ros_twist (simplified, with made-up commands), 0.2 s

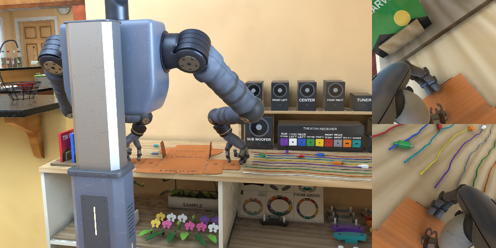R 588 -285 19, 11 15 -98, 19 -97 -12, 35, tips 15 23 124, 24 71 125, 6 74 125, -10 40 66, -21 39 59. L 550 181 20, 13 -12 -98, -3 -99 12, 35, tips 15 -22 124, 24 -71 125, 6 -74 125, -10 -40 66, -22 -39 59. Base. Camera -1089 -504 479, 95 25 -17, 25 -97 -3

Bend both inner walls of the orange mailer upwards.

right_twist: {linear: {x: 0.000, y: 0.001, z: 0.039}, angular: {x: -0.03, y: 0.00, z: 0.00}}
right_gripper: {position: 0.033}
right_thumb: {thumb_x: 0.000, thumb_y: 0.000, thumb_z: 0.000}
right_index: {index_x: 0.000, index_y: 0.000, index_z: 0.000}
right_middle: {middle_x: 0.000, middle_y: 0.001, middle_z: 0.005}
right_ring: {ring_x: 0.000, ring_y: 0.000, ring_z: 0.000}
right_little: {little_x: 0.000, little_y: 0.000, little_z: 0.000}
left_twist: {linear: {x: -0.004, y: -0.005, z: 0.043}, angular: {x: 0.00, y: 0.00, z: 0.00}}
left_gripper: {position: 0.034}
left_thumb: {thumb_x: 0.000, thumb_y: 0.000, thumb_z: 0.000}
left_index: {index_x: 0.000, index_y: 0.000, index_z: 0.000}
left_middle: {middle_x: 0.000, middle_y: 0.000, middle_z: 0.000}
left_ring: {ring_x: 0.000, ring_y: 0.000, ring_z: 0.000}
left_little: {little_x: 0.000, little_y: 0.000, little_z: 0.000}
cmd_vel: {linear: {x: 0.000, y: 0.000}, angular: {z: 0.00}}
